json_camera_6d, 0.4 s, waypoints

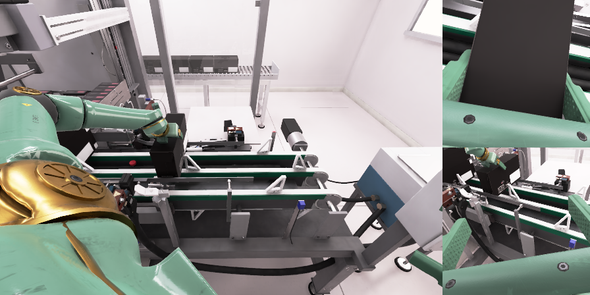R 307 121 267, -57 -36 74, 80 -44 40, 110. L -221 -46 815, 0 18 98, 100 -1 1, 87. Camera 1594, 0 -77 -63
{"right": {"position": [0.307, 0.121, 0.267], "rotation": [-0.181, -0.824, -0.536, 0.803, -0.439, 0.404], "gripper": 0.110}, "left": {"position": [-0.221, -0.046, 0.815], "rotation": [-0.008, -0.984, 0.179, 1.000, -0.007, 0.005], "gripper": 0.087}}

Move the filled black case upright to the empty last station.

{"right": {"position": [0.307, 0.121, 0.267], "rotation": [-0.182, -0.824, -0.537, 0.803, -0.439, 0.403], "gripper": 0.110}, "left": {"position": [-0.209, -0.110, 0.773], "rotation": [-0.013, -0.987, 0.160, 1.000, -0.012, 0.003], "gripper": 0.077}}
